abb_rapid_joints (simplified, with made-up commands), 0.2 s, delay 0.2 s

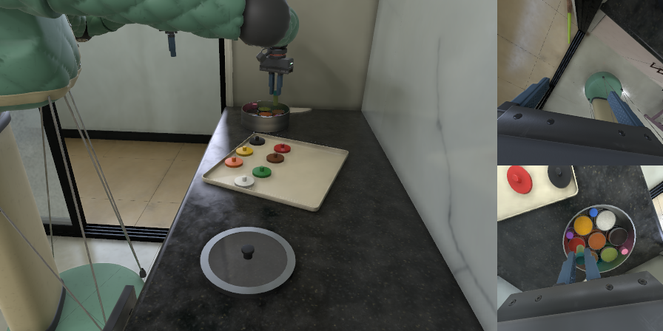R joints 81 13 -96 83 -98 81 25, 796 135 141, 0 0 -100, -73 68 0, 16. L joints -10 65 12 139 73 -108 41, 456 452 241, 0 0 -100, 0 -100 0, 110. Torso joints 800. Base. Camera 393 -1066 515, 22 85 -47, 97 -24 0
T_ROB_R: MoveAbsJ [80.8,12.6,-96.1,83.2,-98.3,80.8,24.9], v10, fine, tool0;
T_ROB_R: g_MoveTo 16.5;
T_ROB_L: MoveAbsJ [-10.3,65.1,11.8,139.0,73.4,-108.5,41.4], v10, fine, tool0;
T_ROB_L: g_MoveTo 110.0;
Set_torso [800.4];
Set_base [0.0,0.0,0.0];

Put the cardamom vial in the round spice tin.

T_ROB_R: MoveAbsJ [80.0,2.9,-95.6,71.2,-98.1,80.6,22.6], v300, fine, tool0;
T_ROB_R: g_MoveTo 9.3;
T_ROB_L: MoveAbsJ [-10.1,65.1,11.7,139.2,73.4,-108.5,41.6], v10, fine, tool0;
